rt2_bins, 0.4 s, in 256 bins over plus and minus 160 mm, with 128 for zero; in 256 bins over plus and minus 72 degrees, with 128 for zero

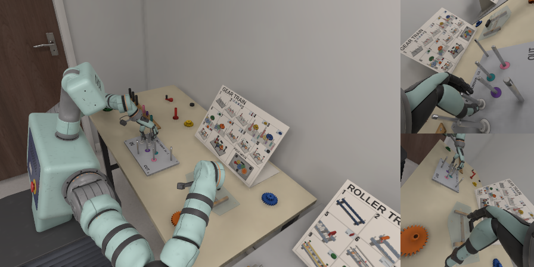R 435 -299 127, 0 0 -100, 57 82 0, 81, tips 13 -10 103, 18 89 104, 3 90 105. L 449 150 53, 0 -3 -100, -87 49 -1, 21, tips 13 -22 104, 20 -56 105, 5 -56 105. Base. Camera 58 -768 807, 49 65 -59, 82 -56 7

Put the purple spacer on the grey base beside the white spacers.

0 128 128 128 128 128 128 0 128 128 128 128 128 128 128 128 128 140 156 173 128 128 133 168 128 130 128 128 125 128 128 125 128 128 128 128
